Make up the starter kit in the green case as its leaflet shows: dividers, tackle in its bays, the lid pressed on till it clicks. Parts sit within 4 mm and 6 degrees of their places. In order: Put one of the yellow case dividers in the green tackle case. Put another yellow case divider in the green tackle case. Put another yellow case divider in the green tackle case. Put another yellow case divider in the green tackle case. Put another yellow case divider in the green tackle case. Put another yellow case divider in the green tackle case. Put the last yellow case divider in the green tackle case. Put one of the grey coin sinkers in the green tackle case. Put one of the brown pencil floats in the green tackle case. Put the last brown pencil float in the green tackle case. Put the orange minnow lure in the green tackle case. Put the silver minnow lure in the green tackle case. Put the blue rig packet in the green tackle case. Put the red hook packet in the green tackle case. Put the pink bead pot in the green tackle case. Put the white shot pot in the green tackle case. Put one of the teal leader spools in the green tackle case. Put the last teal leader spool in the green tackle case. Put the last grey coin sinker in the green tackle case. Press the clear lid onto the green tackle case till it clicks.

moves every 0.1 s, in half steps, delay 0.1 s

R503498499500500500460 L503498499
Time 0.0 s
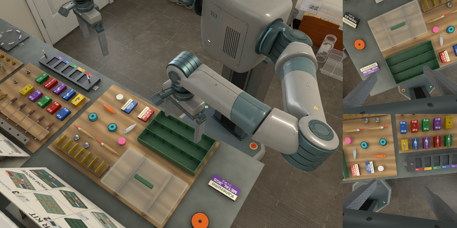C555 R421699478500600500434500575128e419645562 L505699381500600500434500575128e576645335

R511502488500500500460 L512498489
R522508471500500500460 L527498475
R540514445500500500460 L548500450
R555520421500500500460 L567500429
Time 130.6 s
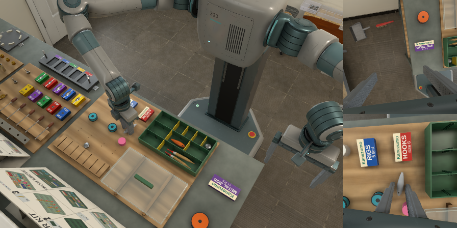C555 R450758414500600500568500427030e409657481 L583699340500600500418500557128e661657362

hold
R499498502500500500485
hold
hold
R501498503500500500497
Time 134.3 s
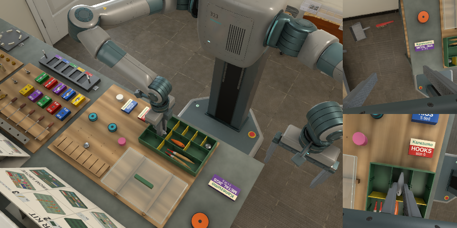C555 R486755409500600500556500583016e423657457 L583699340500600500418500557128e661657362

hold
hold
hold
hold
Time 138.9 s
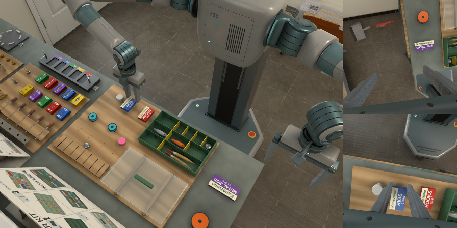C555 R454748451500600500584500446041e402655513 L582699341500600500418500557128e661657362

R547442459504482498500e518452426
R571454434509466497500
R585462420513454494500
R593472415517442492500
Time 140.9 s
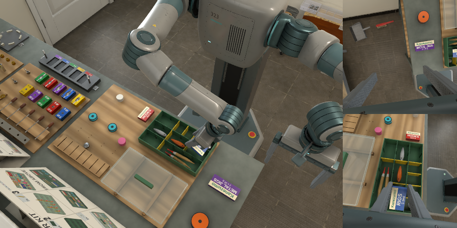C555 R515738389463589525557500582041e475652421 L583699340500600500418500557128e660657362

hold
hold
hold
R498504503
R496512502498500499500
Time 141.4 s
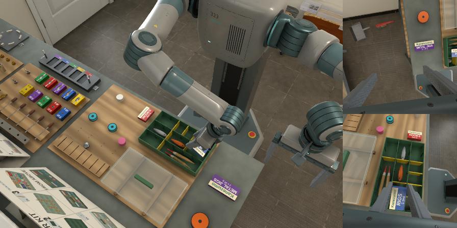C555 R515738389463590525556500583041e475652421 L583699340500600500418500557128e661657362

R496524502
R498532503e502518497
R498538503e506524494
R499540502e505522496
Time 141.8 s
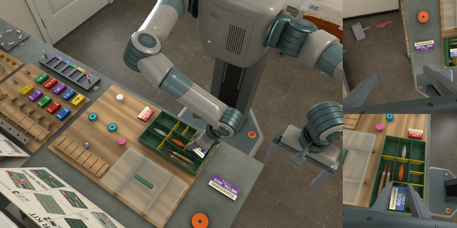C555 R515743389464590525556500583041e475654421 L582699340500600500418500557128e661657362

R501532503
R501522503
R501512503
hold
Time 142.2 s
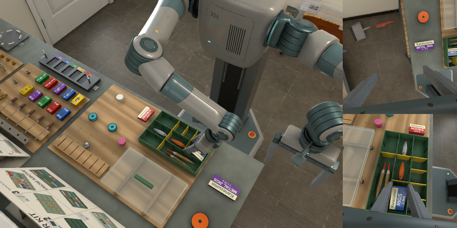C555 R515748389464590525556500583041e475657420 L583699340500600500418500557128e661657362

hold
hold
R499498502500500500510
R499498502500500500506
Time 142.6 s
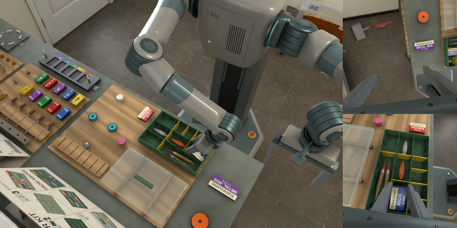C555 R515748389464590525556500583048e475657420 L583699340500600500418500557128e661657362

hold
R499498504
hold
R499490504
R497482505498502499500
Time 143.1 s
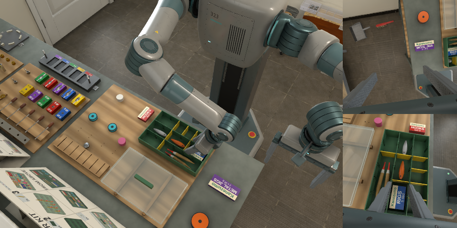C555 R515748389464590525556500583047e475657420 L583699340500600500418500557128e661657362

R488474518498514496500
R476470537494528494500
R457472565491552489500
R439476587486572486509
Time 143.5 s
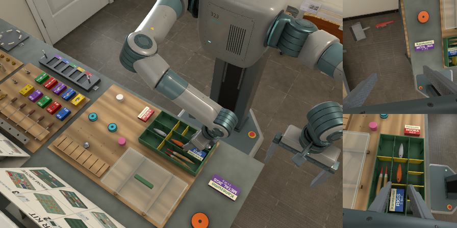C555 R511744394470592526567501574047e467654424 L583699340500600500418500557128e660657362

R428484604481584485500
R423490607478590486500
R422496609476592489500
R422498606477594492500
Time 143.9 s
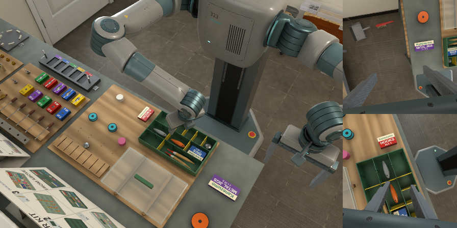C555 R499742410490597524594501534056e440650441 L582699340500600500418500557128e661657362

R420502605474594495500e367482644
R418506604475594498500e379484652
R415512605474592502500e395490653
R415516602476590503500e410500652
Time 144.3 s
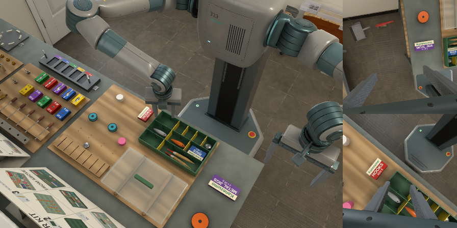C555 R485743427501599511598501481056e419647466 L583699340500600500418500557128e661657362

R424526591481576507500
R436534578487558506500
R458540551492534504500
R478538526
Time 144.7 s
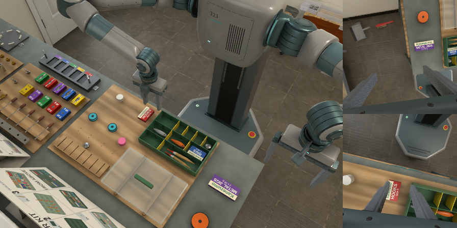C555 R474749440501600501584500446056e409650485 L582699341500600500418500557128e661657362

R492528512
hold
hold
R501500503
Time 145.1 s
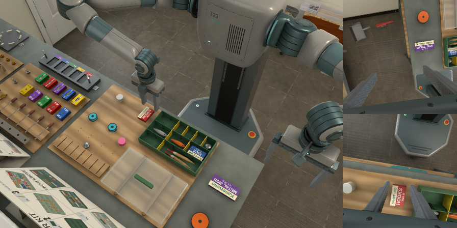C555 R473752441500600500583500444056e408653486 L583699340500600500418500557128e661657362

hold
hold
R499510502
R497518501
R497522501
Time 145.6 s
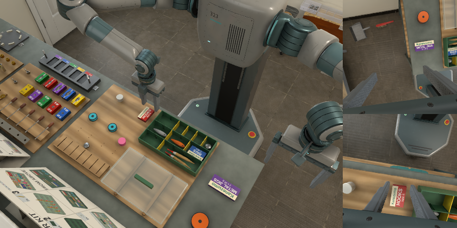C555 R473754441500600500583500445056e408654485 L583699340500600500418500557128e661657362

R499520502
hold
R501506503
hold
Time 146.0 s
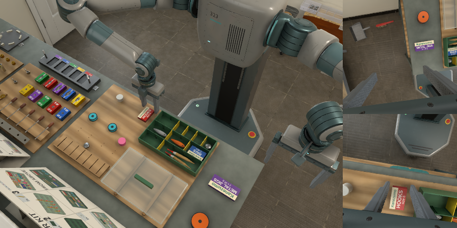C555 R473756441500600500583500445056e408656485 L582699340500600500418500557128e661657362

hold
hold
R499498502500500500482
hold
hold
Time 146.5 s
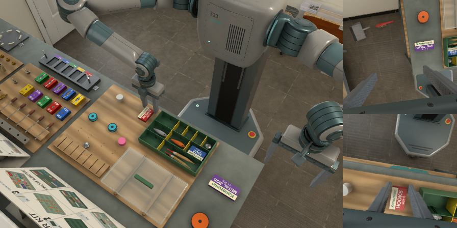C555 R473756441500600500583500445041e408656485 L583699340500600500418500557128e661657362

R501500503500500500494
R501492503
R501478503e501480503
R501458503e503466507
R501442503e505456511
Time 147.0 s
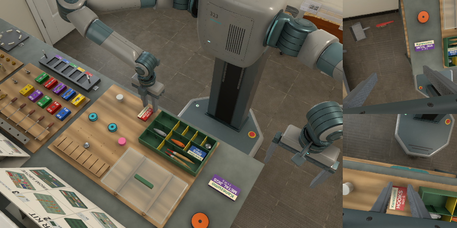C555 R473754441500600500583500445041e408654485 L582699340500600500418500557128e661657362

R500434493503492499500e504452508
R502434475508476496500e513452492
R503440456514450493500
R503450437523424491500
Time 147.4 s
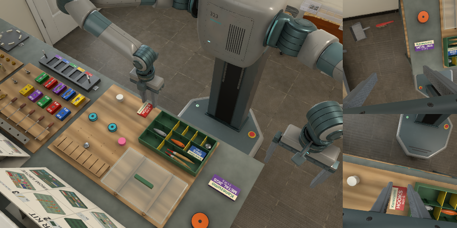C555 R473743437502600504589500455041e410646484 L583699341500600500418500557128e661657362

R502458425529406493500
R502466417532396495500
R499472415534392499500
R497478411533392505500
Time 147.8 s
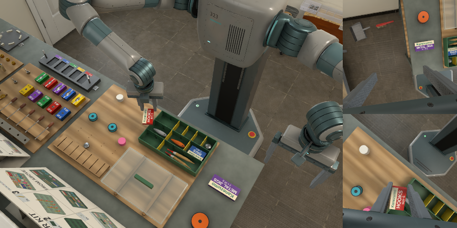C555 R473737424497597522600501510041e419644467 L582699340500600500418500557128e661657362

R494484409534392511500e601500368
R490490407530390516500e608500375
R490500414525400519500
R490512433518416519500
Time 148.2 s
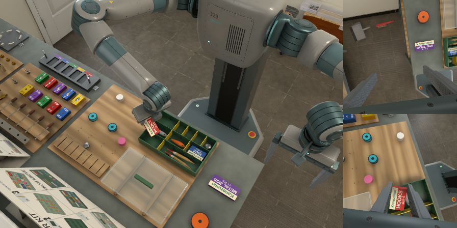C555 R472736407471590531572499570041e435645447 L583699340500600500418500557128e661657362

R491516456510442514500
R493510478504466508500
hold
R497500501
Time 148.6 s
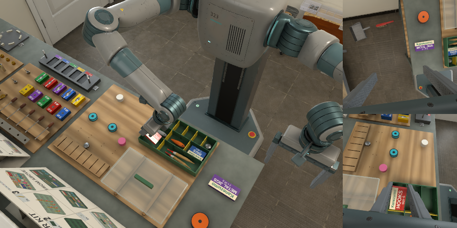C555 R471738403461588527557500582041e442646441 L582699340500600500418500557128e661657362

hold
hold
R499506504
R498512506498500499500
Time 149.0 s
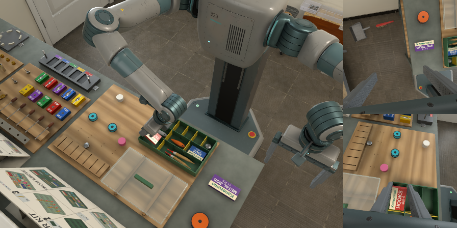C555 R471738403461588527556500583041e442646440 L583699340500600500418500557128e661657362

R498524506
R498532503
R499540502
R500540500
